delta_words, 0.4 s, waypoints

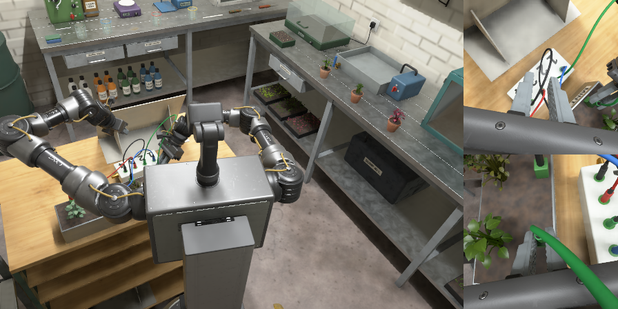R -229 1130 1071, -49 77 -40, -63 1 78, 14. L -381 997 1139, 23 82 52, 92 -1 -40, 20. Base. Camera 1257, 5 69 72, 100 -7 0

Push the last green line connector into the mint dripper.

R right 9 up 11 away 7 open 10 L left 70 up 36 near 1 tipnear 4 cw 5 tipright 4 B500500500
